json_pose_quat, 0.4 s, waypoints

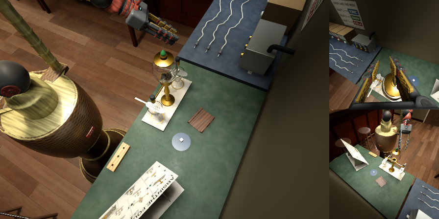R 483 409 1316, 71 30 -63, 38 -92 0, 36. Base. Camera 727 -133 1862, -23 39 -89, 92 40 -6
{"arm": {"position": [0.483, 0.409, 1.316], "rotation": [0.083, -0.886, -0.178, -0.420], "gripper": 0.036}, "base": [0.000, 0.000, 0.000]}

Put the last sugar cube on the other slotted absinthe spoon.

{"arm": {"position": [0.588, 0.281, 1.306], "rotation": [0.172, -0.830, -0.392, -0.359]}}
